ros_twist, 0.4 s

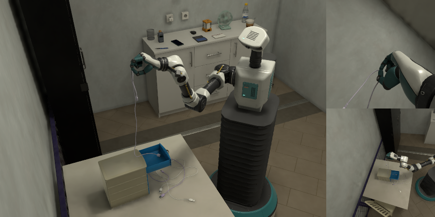R 653 -432 747, 70 -62 -35, 27 -23 94, 0, tips 18 41 106, 19 54 108, 7 44 67, -10 42 60, -21 40 54. Camera 1717 259 1415, -73 -37 -57, -42 90 -5

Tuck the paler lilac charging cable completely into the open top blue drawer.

twist: {linear: {x: 0.000, y: -0.001, z: 0.000}, angular: {x: 0.00, y: 0.00, z: 0.00}}
gripper: {position: 0.000}
thumb: {thumb_x: 0.000, thumb_y: 0.000, thumb_z: 0.000}
index: {index_x: 0.000, index_y: 0.000, index_z: 0.000}
middle: {middle_x: 0.000, middle_y: 0.000, middle_z: 0.000}
ring: {ring_x: 0.000, ring_y: 0.000, ring_z: 0.000}
little: {little_x: 0.000, little_y: 0.000, little_z: 0.000}
